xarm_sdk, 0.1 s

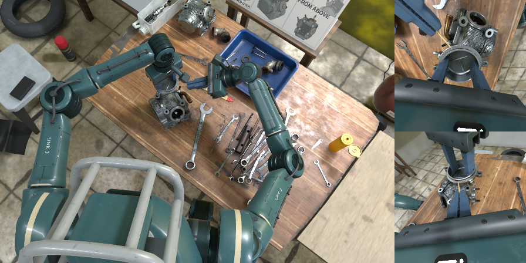R 545 -54 165, -8 88 -48, 100 10 1, 1. L 548 32 160, 1 2 -100, -70 71 1, 47. Base. Camera 76 -118 1098, 31 2 -95, 12 -99 2
right.set_servo_cartesian([544.9, -54.1, 165.5, 179.4, -61.5, 96.0])
right.set_gripper_position(11)
left.set_servo_cartesian([548.3, 32.0, 160.0, 179.6, 0.9, -135.2])
left.set_gripper_position(359)
base.move(0.0, 0.0, 0.0)

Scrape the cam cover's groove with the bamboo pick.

right.set_servo_cartesian([546.6, -53.8, 166.3, 179.0, -61.6, 95.8])
right.set_gripper_position(1)
left.set_servo_cartesian([544.5, 30.4, 160.0, 179.2, 0.3, -164.2])
left.set_gripper_position(383)
